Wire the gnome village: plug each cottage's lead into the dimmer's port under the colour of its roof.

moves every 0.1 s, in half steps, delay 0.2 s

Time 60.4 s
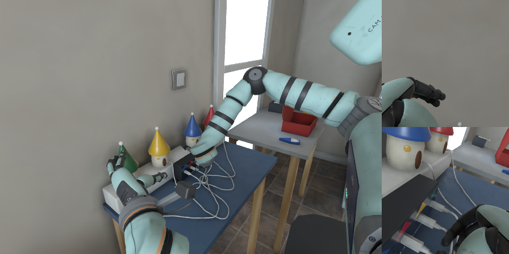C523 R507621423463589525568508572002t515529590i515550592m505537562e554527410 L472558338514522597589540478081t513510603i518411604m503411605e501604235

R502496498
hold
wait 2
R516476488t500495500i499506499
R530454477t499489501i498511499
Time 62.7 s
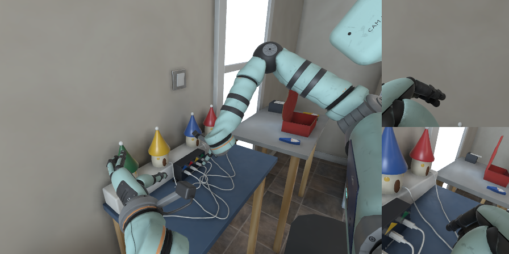C523 R518602413464588531566500576059t513489603i513585605m505537562e560510406 L472558338514522597589540478081t513510603i518411604m503411605e501604235

done
